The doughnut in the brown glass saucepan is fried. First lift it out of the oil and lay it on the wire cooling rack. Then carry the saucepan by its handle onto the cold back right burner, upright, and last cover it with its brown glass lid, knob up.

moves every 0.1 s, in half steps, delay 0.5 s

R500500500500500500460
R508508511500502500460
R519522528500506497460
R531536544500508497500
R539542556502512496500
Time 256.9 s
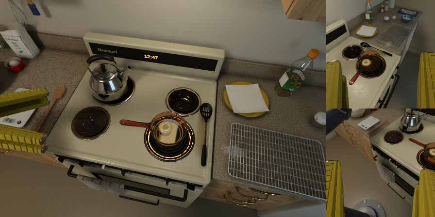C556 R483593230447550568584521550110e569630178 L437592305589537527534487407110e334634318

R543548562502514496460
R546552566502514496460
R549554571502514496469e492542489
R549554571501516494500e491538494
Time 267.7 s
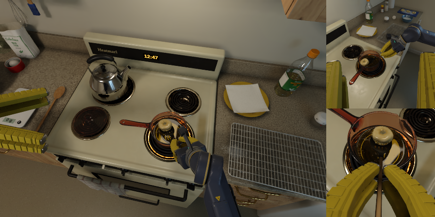C556 R517674325473571565592500538004e547653204 L437592305589537527534487407110e334634318

R503504491525500512500
R505504489527500511500
R505502487527500511500
R505500489527500511500
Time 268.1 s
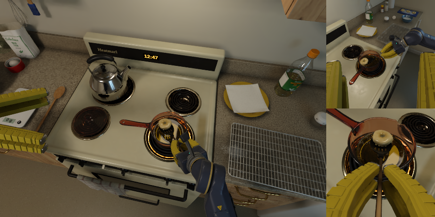C556 R517675324469560574592500538004e547663197 L437592305589537527534487407110e334634318

R503498491527500511500
R504494488521500510500
R505490487516500506500
R505490489509500503500
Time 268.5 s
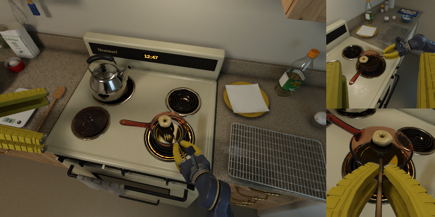C556 R518676321465542584592500539004e544675189 L437592305589537527533487407110e334634318

R503492493505500504500
hold
hold
R500500500
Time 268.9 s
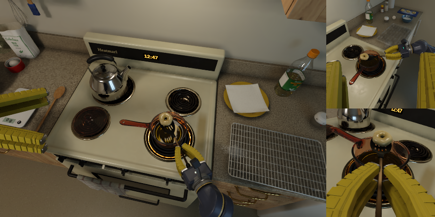C556 R519675319463526589592500539004e541683183 L437592305589537527534487407110e334634318

hold
R503500498
R516500491500504500500
R532500483500508500500
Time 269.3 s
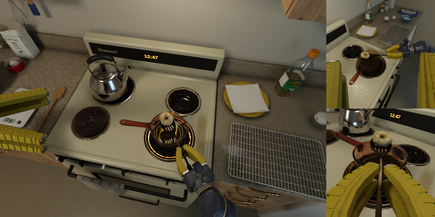C556 R519674318462523590592500539004e541684182 L437592305589537527534487407110e334634318

R549500476502508499500
R558498472500510500500
R564498470500512500500e512504465
R565498467500512500500
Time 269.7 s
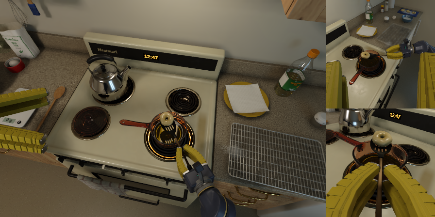C556 R521674317463523590593500538004e541684181 L437592305589537527534487407110e334634318

R568500467501512502500
R566500469501512502500
R567498470502512499500
R567498470502512499500
